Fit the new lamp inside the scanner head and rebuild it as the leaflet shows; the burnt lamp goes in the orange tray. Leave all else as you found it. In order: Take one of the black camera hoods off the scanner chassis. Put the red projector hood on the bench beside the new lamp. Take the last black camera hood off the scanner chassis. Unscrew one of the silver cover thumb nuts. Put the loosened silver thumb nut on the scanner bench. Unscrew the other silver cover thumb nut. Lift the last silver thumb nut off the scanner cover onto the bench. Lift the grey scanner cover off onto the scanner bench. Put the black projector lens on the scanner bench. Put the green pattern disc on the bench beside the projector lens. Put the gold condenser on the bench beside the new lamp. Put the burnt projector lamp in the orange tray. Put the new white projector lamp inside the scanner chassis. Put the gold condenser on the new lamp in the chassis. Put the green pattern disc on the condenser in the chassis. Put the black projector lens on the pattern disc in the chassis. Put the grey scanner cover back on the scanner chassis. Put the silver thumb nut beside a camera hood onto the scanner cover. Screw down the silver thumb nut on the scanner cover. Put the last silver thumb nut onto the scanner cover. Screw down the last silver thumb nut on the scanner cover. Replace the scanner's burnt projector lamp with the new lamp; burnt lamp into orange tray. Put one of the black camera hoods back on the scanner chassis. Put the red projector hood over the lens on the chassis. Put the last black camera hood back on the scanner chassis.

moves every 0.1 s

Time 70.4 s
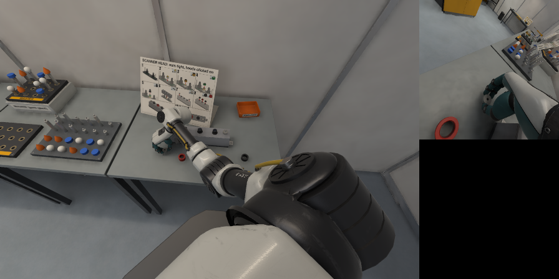C553 R441678365500600499401500483017t514530624i524561625m506561625r490543556l478542551e504621304 E459553

R500506498
hold
hold
R500499499
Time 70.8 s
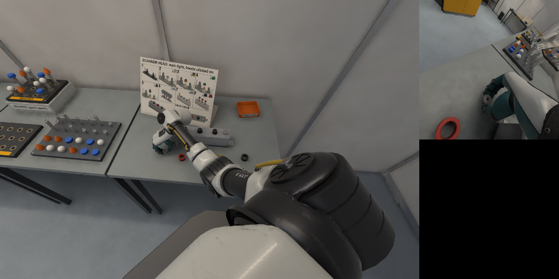C553 R441678365500600500401500483017t514530624i524561625m506561625r490543556l478542551e504621304 E459553

hold
hold
Rt501508498i499496499m500497499
R500500499t500501500i500499500m500499500
Rt500498500i500502500m500502500
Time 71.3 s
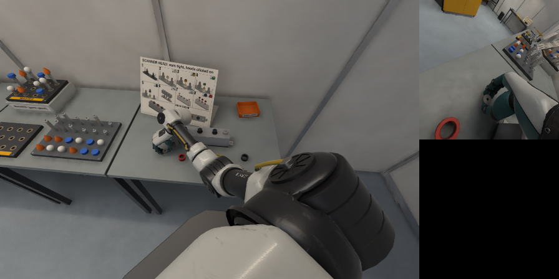C553 R441678365500600500401500483018t514528624i524562625m506561625r490543556l478542551e504621304 E459553

Rt500496500i500505500m500504500
Rt501493500i500510500m500509500r500499502l500499501
Rt501493500i500511500r500497503l500498505
Rt501493500i499510500r500499505l500499504
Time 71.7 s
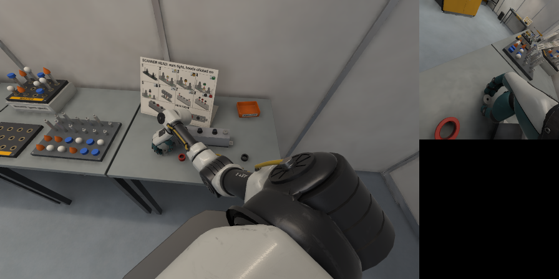C553 R441678365500600500401500483032t515523624i524569625m506569625r490541558l478540552e504621304 E459553

Rt501495500i499507500r500499503l501498504
Rr500500502l501499504
R500499498t500505500i500501500m500499500r500499505l501499504
R502490498500504500500t500513499i500495500m500496499r500500503l500501501
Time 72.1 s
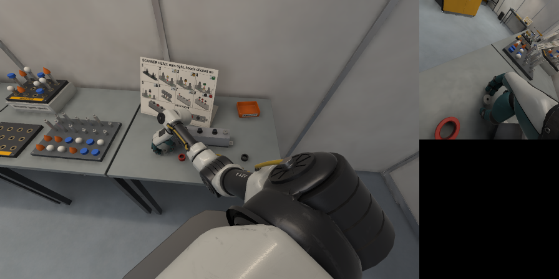C553 R441678365500600500401500483038t515519624i523575625m506570625r490540562l479539558e504621304 E459553

R504475499500511500500t501519497i500491499m500493498r500501499l501501498
R511463501501520500500t501516496i500492499m500494498r500500497
R520458502501529499500t499492502i501501501m500505502r500500502l500500502
R527459504500534500500t499486503r500499503l500499502
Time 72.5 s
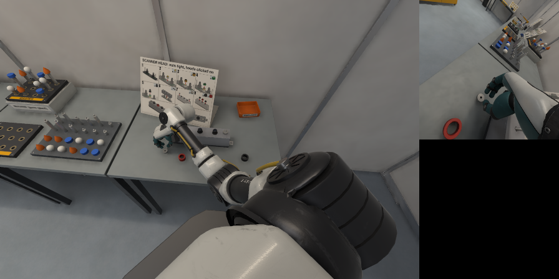C553 R446666366500600500401500510016t516535622i523567625m506566624r490540563l479540557e511626298 E459553

R530463505500536500500r500500502l500500502
R533468506500537500500r500500502l500500501
R533472506500537500500
R533475506500536499500
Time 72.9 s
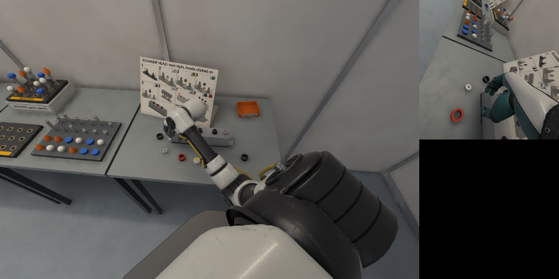C553 R459652369499600500419499559034t515523624i524571626m506571626r490540566l479539559e520630293 E459553

R533477506500536499500
R534479506500537499500
R535481506500536500500
R536483506500536499500
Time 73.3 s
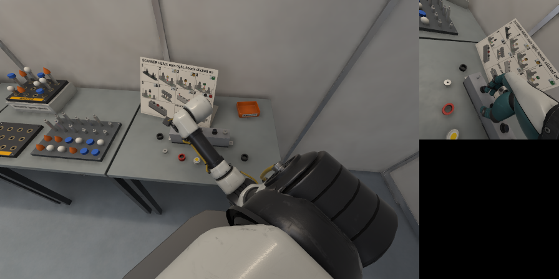C553 R474644371499600500459500591034t515522624i524571626m506571626r490540566l479539559e524631290 E459553

R537484507500537499500
R537486507500537499500
R538489507500536499500
R539493508500536499500
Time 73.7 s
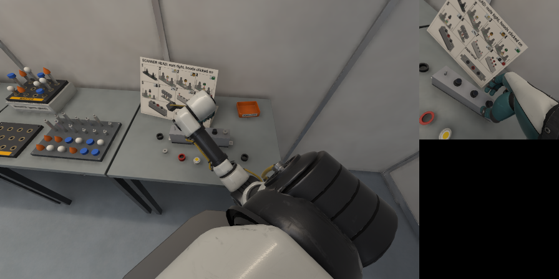C553 R490639374499600500511500599034t515522624i524571626m506571626r490540566l479539559e527630293 E459553

R541497508500536499500
R541504508500537499500
R541513507500537499500
R535524506500536499500
